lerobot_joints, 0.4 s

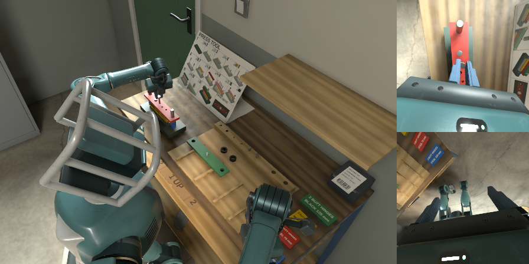R joints 140 43 -109 106 -52 97 -121, 375 -181 337, 0 0 -100, 0 -100 0, 110. L joints 87 121 -85 105 -108 90 -93, 177 679 140, -7 34 -94, 97 22 1, 12. Torso joints 339. Base. Camera 194 -481 1055, 10 70 -71, 99 -14 0
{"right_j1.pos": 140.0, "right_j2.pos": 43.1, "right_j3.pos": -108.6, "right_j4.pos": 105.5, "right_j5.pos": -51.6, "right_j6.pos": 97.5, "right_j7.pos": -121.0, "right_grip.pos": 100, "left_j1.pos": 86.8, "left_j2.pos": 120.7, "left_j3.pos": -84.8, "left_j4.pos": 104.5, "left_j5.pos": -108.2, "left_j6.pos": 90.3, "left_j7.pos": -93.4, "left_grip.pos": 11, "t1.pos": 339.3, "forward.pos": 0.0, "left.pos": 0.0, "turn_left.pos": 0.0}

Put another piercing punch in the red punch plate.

{"right_j1.pos": 140.0, "right_j2.pos": 43.1, "right_j3.pos": -108.6, "right_j4.pos": 105.5, "right_j5.pos": -51.6, "right_j6.pos": 97.5, "right_j7.pos": -121.0, "right_grip.pos": 100, "left_j1.pos": 85.9, "left_j2.pos": 120.5, "left_j3.pos": -89.1, "left_j4.pos": 104.6, "left_j5.pos": -109.1, "left_j6.pos": 85.5, "left_j7.pos": -91.6, "left_grip.pos": 0, "t1.pos": 339.3, "forward.pos": -0.1, "left.pos": 0.2, "turn_left.pos": 0.0}
